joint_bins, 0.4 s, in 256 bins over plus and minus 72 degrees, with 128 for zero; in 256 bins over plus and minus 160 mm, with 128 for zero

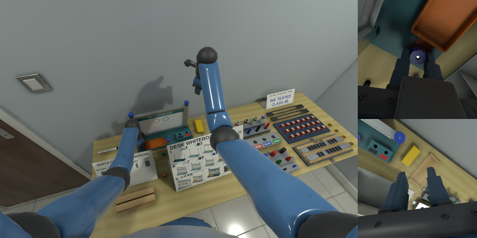R joints -11 50 75 -3 -108 128, 718 -107 395, 29 0 -96, 84 -48 26, 33. L joints 3 26 54 0 -81 -54, 577 247 40, 0 0 -100, -78 -63 0, 26. Torso joints 749. Base. Head 0 52. Camera 105 0 918, 62 0 -78, 0 -100 0

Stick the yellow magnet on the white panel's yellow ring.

128 128 128 128 128 128 88 128 130 125 128 129 52 48 128 128 128 128 128 128
